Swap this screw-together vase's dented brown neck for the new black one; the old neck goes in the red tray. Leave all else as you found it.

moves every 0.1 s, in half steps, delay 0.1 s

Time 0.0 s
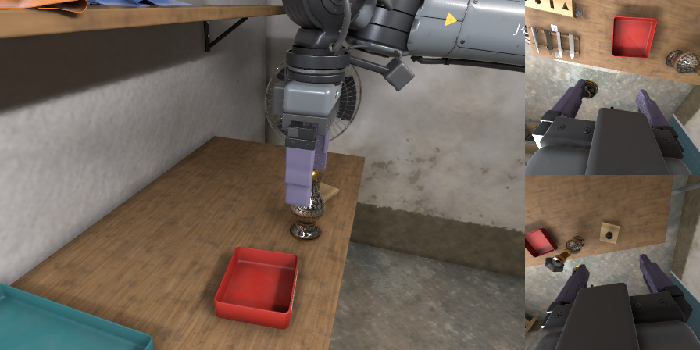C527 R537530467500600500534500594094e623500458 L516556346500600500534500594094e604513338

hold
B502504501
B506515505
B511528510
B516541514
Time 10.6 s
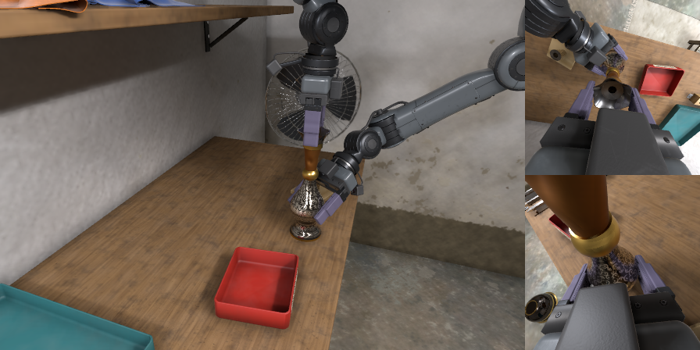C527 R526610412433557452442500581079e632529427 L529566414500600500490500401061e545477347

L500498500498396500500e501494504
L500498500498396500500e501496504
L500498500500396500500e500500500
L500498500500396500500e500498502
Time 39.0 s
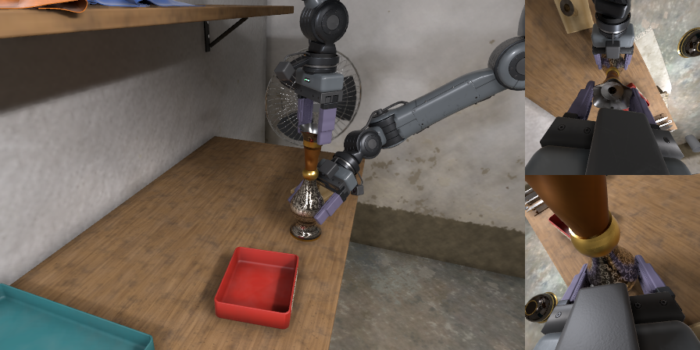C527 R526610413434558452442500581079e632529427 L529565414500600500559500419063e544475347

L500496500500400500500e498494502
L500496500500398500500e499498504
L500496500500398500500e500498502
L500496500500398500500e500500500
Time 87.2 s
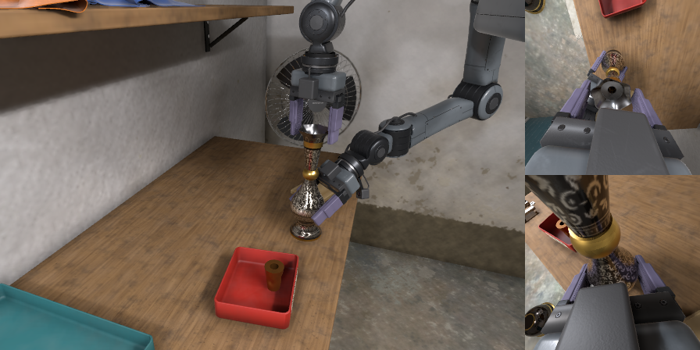C527 R526610413428558462453500588079e645559472 L529566415500600500410500544076e519450357

L500500498500396500500
L500500500500396500500e494520490
L500500500500398500500
L500500500500398500500
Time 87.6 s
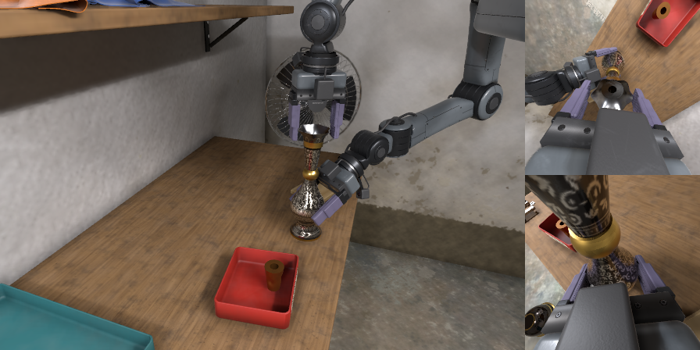C527 R526610413428558462453500588079e645559472 L529566415500600500406500466076e517455354

L500500500498396500500
L500502500498396500500
L500502500500396502500e495520493
L498500500500396502500
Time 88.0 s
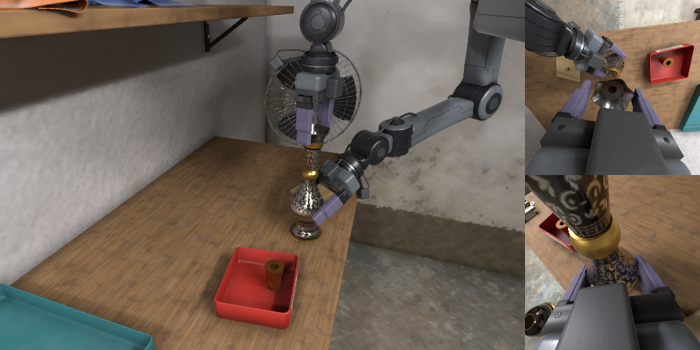C527 R526610413428558462453500588079e645559472 L529566415501600500458500409076e515461352

L500498500500398500500
L500500500500398500500
L500500500500396500500e497522495
L500500500500396500500
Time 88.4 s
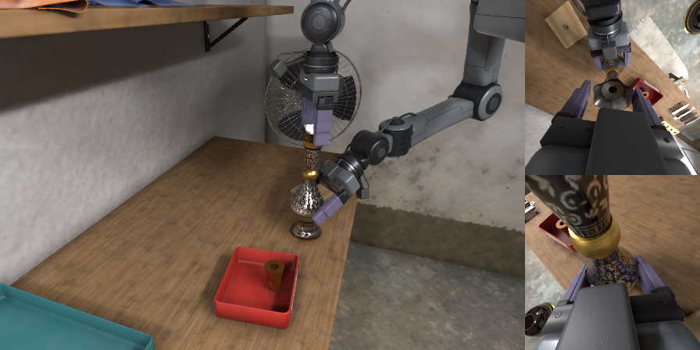C527 R526610413428558462453500588079e645559472 L529566415500600500536500407076e514466350

L498502498500396500500e502502502
L498500500500396500500e502492502
L500498500500396500500
L500500500498396500500e500500502
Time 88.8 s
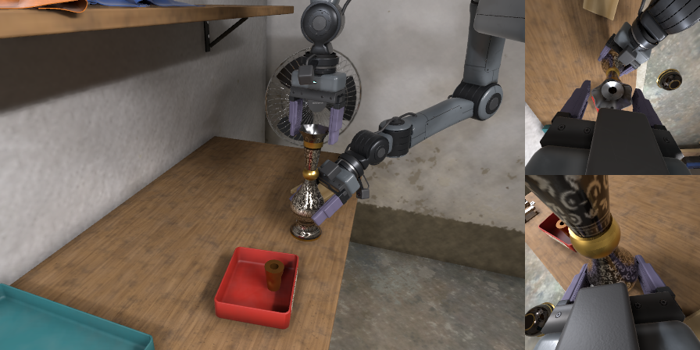C527 R526610413428558462453500588079e645559472 L529566415500600500592500461076e514467349

L500500500498396500500e501492506
L500500500500398500500
L500500500500398500500e499516496
L500500500500404500500
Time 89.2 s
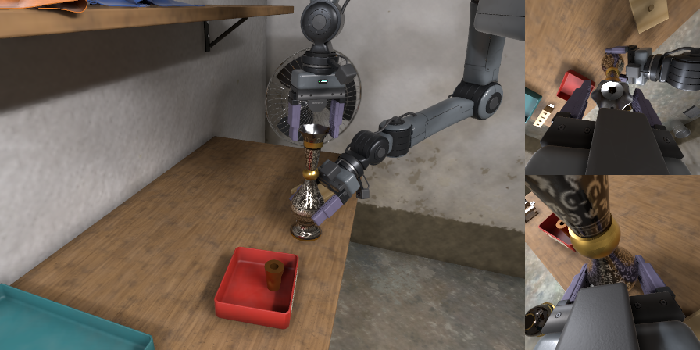C527 R526610413428558462453500588079e645559472 L529566415500600500593500538076e514468349

L500500500500440500500
L500500498500480500500
hold
hold
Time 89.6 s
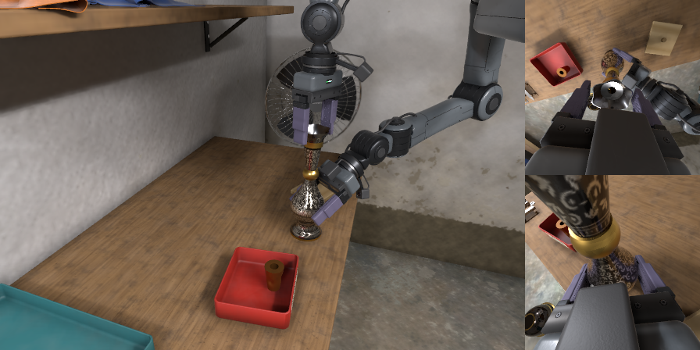C527 R526610413428558462453500588079e645559472 L529566415500600500573500569076e514470348

L500500500500504500460
L500500500500508500460
L498500500500516500460
L498500500500528500500
